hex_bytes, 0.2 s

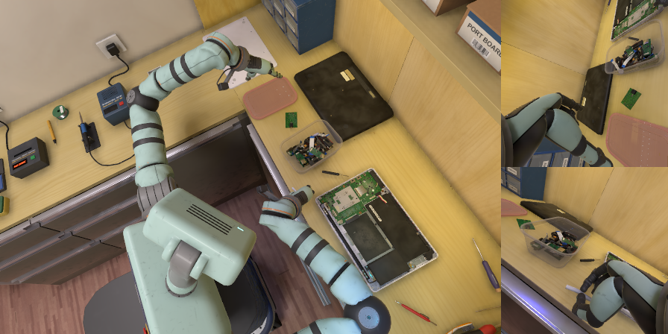R -14 938 292, -16 95 28, 90 2 44, 0, tips 15 29 90, 16 45 92, 5 37 56. L -95 794 624, 1 95 31, -100 0 4, 61, tips 13 11 103, 13 -89 104, 5 -37 63. Camera 969, -16 91 38, 99 17 0

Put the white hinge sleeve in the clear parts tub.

8C78666BD800800800FE48008008008008008008008007F28008008008008008003FE800800800800800800800800800
